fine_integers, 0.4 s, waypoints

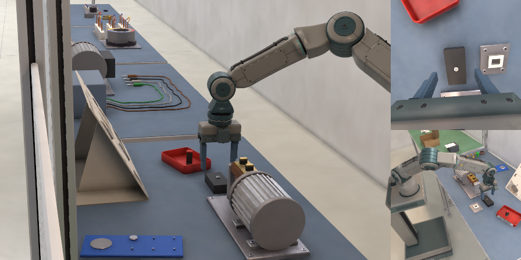R 606 -260 919, 0 1 -100, -98 -18 0, 74. Base. Camera 809 1425 1570, -8 -95 -31, -100 7 3
60564,-25961,91933,-24078,20086,78,7408,0,0,0

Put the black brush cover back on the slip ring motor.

60539,-25938,87108,-24158,19992,64,7408,3,1,3
